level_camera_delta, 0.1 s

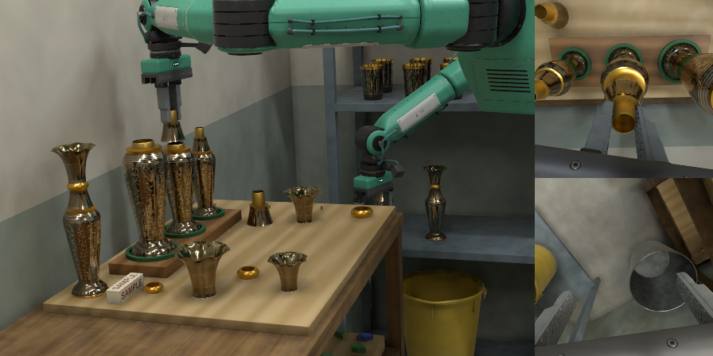R 240 648 2119, 0 100 0, -67 0 -74, 110. L -217 281 1732, 0 100 -1, -52 -1 -86, 23. Base. Camera 1394, -1 24 97, 100 6 0

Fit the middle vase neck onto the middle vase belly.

R500500500 L502500498500500500477 B500500500
